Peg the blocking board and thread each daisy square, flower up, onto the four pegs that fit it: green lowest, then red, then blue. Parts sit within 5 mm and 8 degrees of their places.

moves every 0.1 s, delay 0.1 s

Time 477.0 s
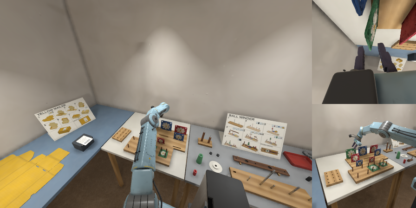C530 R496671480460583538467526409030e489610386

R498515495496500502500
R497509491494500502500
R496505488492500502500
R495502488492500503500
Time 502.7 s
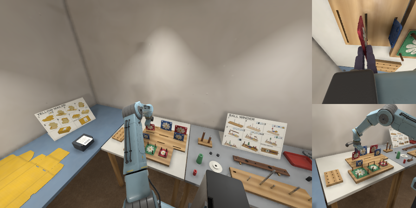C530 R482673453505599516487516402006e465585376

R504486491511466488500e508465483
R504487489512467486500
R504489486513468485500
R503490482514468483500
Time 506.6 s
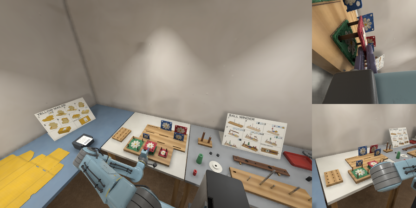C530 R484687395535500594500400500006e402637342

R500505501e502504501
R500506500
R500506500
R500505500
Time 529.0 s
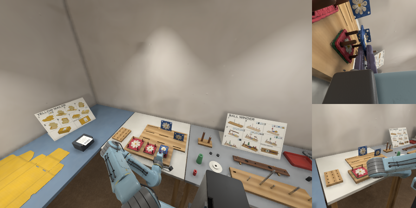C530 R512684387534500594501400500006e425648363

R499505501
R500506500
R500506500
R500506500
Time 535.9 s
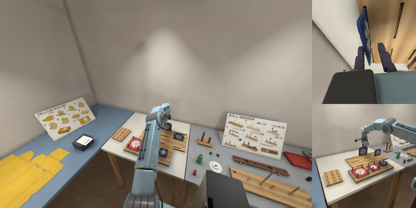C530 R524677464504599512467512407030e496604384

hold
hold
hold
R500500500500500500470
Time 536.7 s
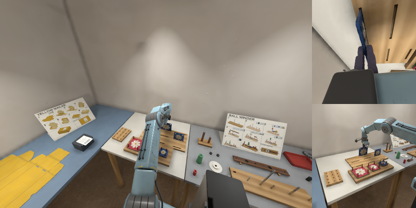C530 R523677463503600509467510406007e496604384

hold
hold
R500496500
R500492500
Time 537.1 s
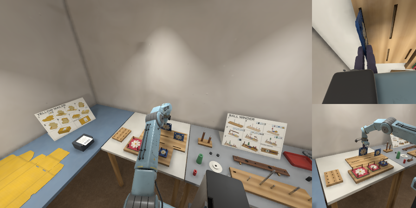C530 R523677463503600509466509406006e496604384

R499486499
R499482499500498500500
R497481500502490500500
R495485501505480499500
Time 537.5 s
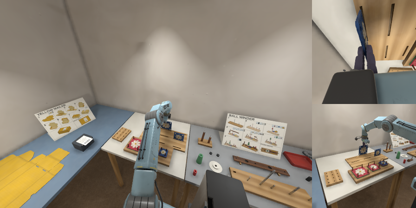C530 R523670462503599510470510405006e496600383

R491488501508472497500
R488490499510466496500
R485492497511464494500
R483494494513465492500
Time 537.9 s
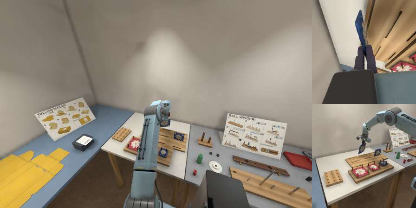C530 R519666462500597523514523404006e495588379

R479496491514466489500
R476497487515467487500
R474499483515469484500
R473499481515472481500
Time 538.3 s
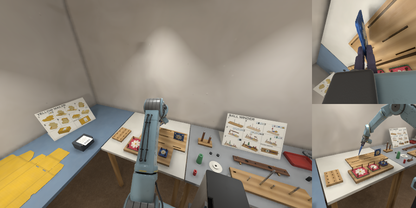C530 R510664457500590544563534430006e496573371

R471500479516474479500
R470501476516476478500
R469502474515479476500
R465503471514480473500
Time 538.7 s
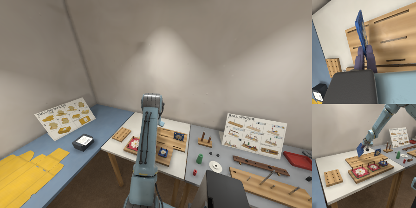C530 R497665447506576564592520468006e494562365

R463504470513482472500e445499496
R464505469512484470500e446505497
R467506469510488468500e445511498
R467506470509491468500
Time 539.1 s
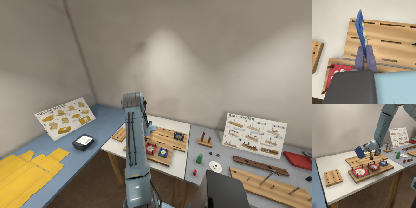C530 R481666434516558580598481494006e472561362

R467508469508492467500
R467509470507494466500
R468511471506495466500
R468514471506495464500e424548476
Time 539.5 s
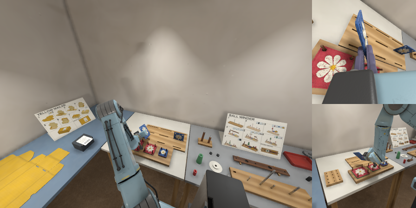C530 R467669420530537588577436501006e442570358

R469516472506495462500e428555471
R472518475504496462500e437558468
R475519478503496463500e449558468
R479521483502496468500e463554474
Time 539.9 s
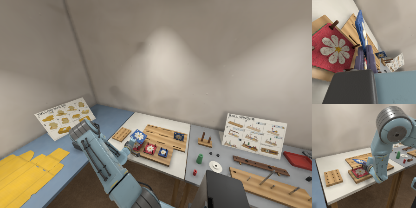C530 R455676408537512592531405500006e412592347

R483520489501496475500e476544482
R491515494500498486500
R497509498500499495500
R500504500
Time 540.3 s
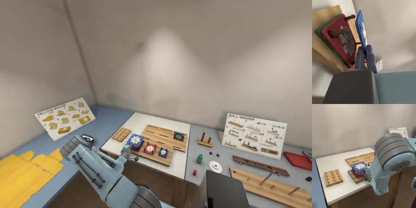C530 R449683403534500594500400500006e401610338

hold
R500501500
hold
hold
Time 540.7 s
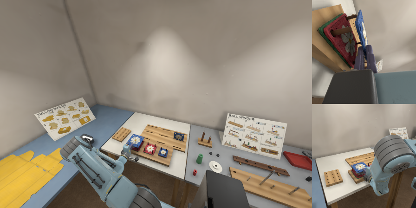C530 R449684404534500594500400500006e400611338

hold
R499501500
R498503501
R498505501499500500500
R500506500
R500505500
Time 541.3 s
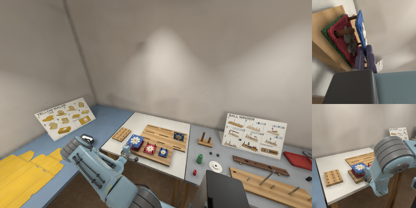C530 R448685404534500594500400500006e400612338

R500505500
R500506500
R500506500
R500505500
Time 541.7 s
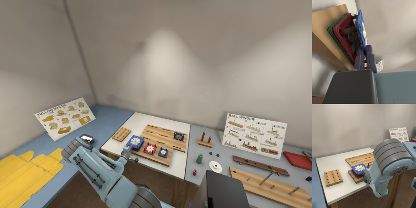C530 R448688404534501594500400501006e400615338

R500505500
hold
R500501500
hold
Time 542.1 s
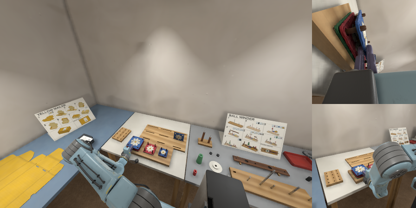C530 R448690404534501594500400501006e400617338

hold
R500500500500500500524
hold
hold
hold
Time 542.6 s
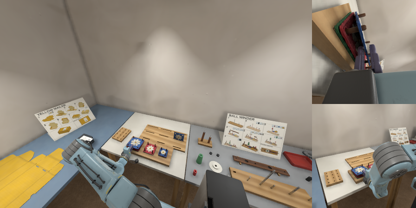C530 R448690404534501594500400501018e400617338

hold
hold
R500500499
R499500496
R497499493
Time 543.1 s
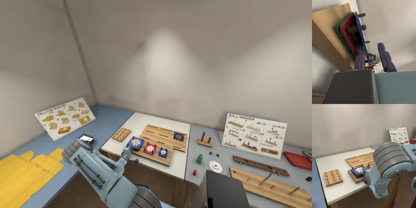C530 R448690403534501594500400501030e400617338

R496499490
R496499488
R495498487e496497492
R498495487500501504500
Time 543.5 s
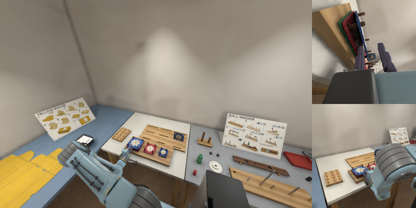C530 R446689399534501594500400501030e398616335

R506490487499503511500
R514485489498506517500
R522482493497509523500
R529482497496511527500e530447525
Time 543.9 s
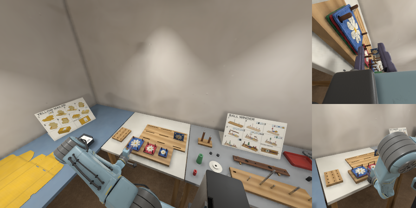C530 R450684394539509592519402502030e398608334

R536484502495514530500
R540487508494516532500
R543488512493517532500
R545489514493518531500
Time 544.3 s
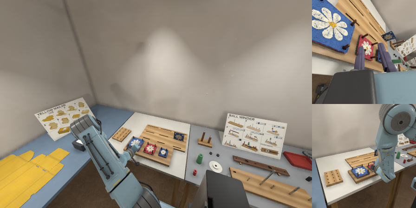C530 R466678395547537580562421500030e416584347

R546491515493519530500e581451524
R547492517493521529500e583458516
R550493519493523528500
R551493520493524528500
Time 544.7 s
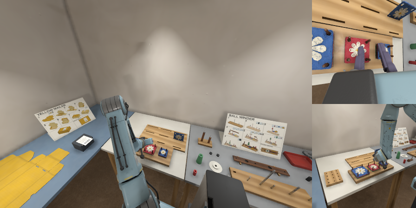C530 R486674402546565560588455482030e450563357

R548494519494523526500
R544496518495523524500e546491501
R540498516497523522500
R538498516499522520500
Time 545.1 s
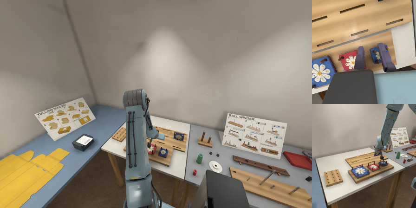C530 R507672411535585540587487453030e476555358

R536498517500522519500e501512511
R538498518501525520500e500518516
R542499517501529520500e505523520
R541499519501532520500
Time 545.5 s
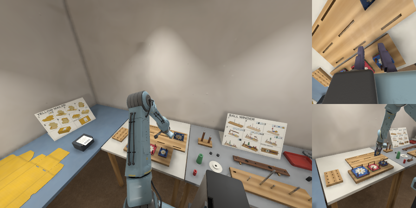C530 R524671419520593530564511424030e479560363

R539500518499533519500
R537500516498534518500
R534501514498533516500
R530502513498531514500
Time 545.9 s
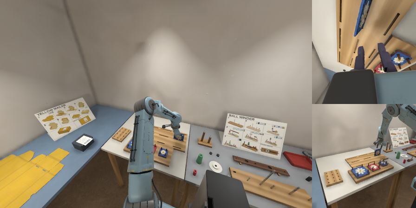C530 R541671426507597522514521403030e484573372

R525503511498528512500
R520505509499524510500
R515506507499519508500
R508508504500510504500
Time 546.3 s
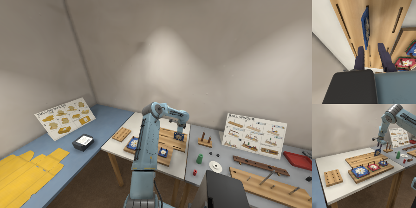C530 R551673431498598518472517405030e494584378

R503509502500503501500
R500507501
R500503501
hold
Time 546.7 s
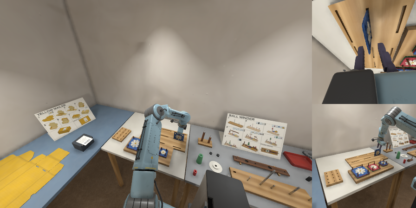C530 R552676432497598517466515407030e497588379

hold
hold
R500508501
R500515502
R500518500
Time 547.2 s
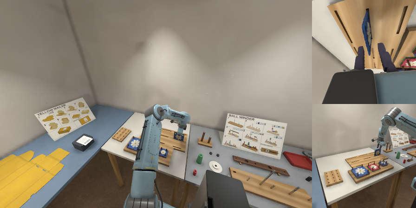C530 R552678432497598518467516407030e497589380

R499516497498500500500
R498511494496501501500
R497506492495501502500
hold
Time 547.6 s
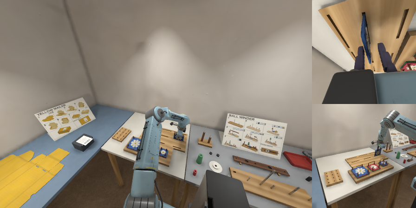C530 R552684430496599514466512407030e497593381

hold
hold
R500500500500500500470
hold
hold
